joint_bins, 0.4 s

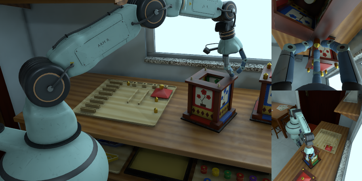R joints 38 59 43 -9 65 -14, 552 -486 215, 4 -25 -97, 93 -34 12, 22, tips 0 -20 146, 18 11 146, -14 8 144. Torso joints 322. Base. Camera -532 -497 660, 82 35 -45, 36 -93 -6

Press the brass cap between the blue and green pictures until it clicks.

133 151 72 149 178 114 47 128 127 128 128 128 128 127 128 128 128 128 128 128
